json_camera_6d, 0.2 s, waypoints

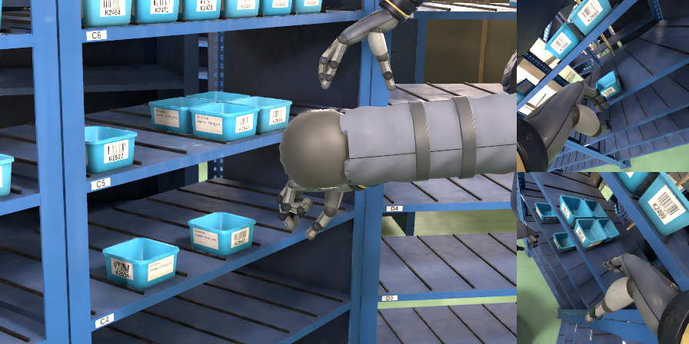R 181 -162 1564, -2 97 23, -99 -5 13, 96, tips 15 -12 123, 21 106 124, 4 106 125, -13 107 122, -28 104 102. L 70 87 1391, -29 87 39, 80 45 -40, 20, tips 15 -29 124, 24 -64 126, 7 -64 125, -10 -40 66, -21 -39 59. Camera 1263, 2 -97 -24
{"right": {"position": [0.181, -0.162, 1.564], "rotation": [-0.135, 0.230, -0.964, -0.991, -0.047, 0.127], "gripper": 0.096, "thumb": [0.015, -0.012, 0.123], "index": [0.021, 0.106, 0.124], "middle": [0.004, 0.106, 0.125], "ring": [-0.013, 0.107, 0.122], "little": [-0.028, 0.104, 0.102]}, "left": {"position": [0.070, 0.087, 1.391], "rotation": [0.521, -0.200, 0.830, 0.802, 0.447, -0.396], "gripper": 0.020, "thumb": [0.015, -0.029, 0.124], "index": [0.024, -0.064, 0.126], "middle": [0.007, -0.064, 0.125], "ring": [-0.010, -0.040, 0.066], "little": [-0.021, -0.039, 0.059]}}

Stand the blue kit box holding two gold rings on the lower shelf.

{"right": {"position": [0.180, -0.162, 1.564], "rotation": [-0.135, 0.231, -0.964, -0.991, -0.047, 0.127], "gripper": 0.096, "thumb": [0.015, -0.012, 0.123], "index": [0.021, 0.106, 0.124], "middle": [0.004, 0.106, 0.125], "ring": [-0.013, 0.107, 0.122], "little": [-0.028, 0.104, 0.102]}, "left": {"position": [0.074, 0.087, 1.389], "rotation": [0.521, -0.198, 0.830, 0.803, 0.443, -0.399], "gripper": 0.020, "thumb": [0.015, -0.029, 0.124], "index": [0.024, -0.064, 0.126], "middle": [0.007, -0.064, 0.125], "ring": [-0.010, -0.040, 0.066], "little": [-0.021, -0.039, 0.059]}}
